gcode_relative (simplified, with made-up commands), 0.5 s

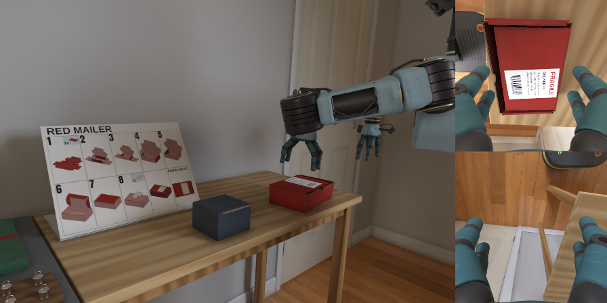R 338 -307 141, 0 1 -100, 0 100 1, 112, tips 19 -66 131, 19 66 131, -19 67 131, -19 -66 131. L 444 81 146, 6 0 -100, 100 1 6, 100, tips 19 58 131, 19 -58 131, -19 -58 131, -19 58 131. Base. Camera -44 1030 361, 64 -74 -18, -75 -66 4

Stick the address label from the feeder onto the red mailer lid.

T1 G91 G1 X0.6 Y0.3 Z-0.4 A-0.3 B0.2 C0.0 S111.7
T2 G91 G1 X-19.9 Y115.3 Z9.1 A0.0 B0.0 C0.0 S111.5
T2 M100 (thumb) 0.0 6.8 -0.1
T2 M100 (index) 0.0 -7.7 -0.1
T2 M100 (middle) 0.0 -7.6 -0.1
T2 M100 (ring) 0.0 6.3 -0.1
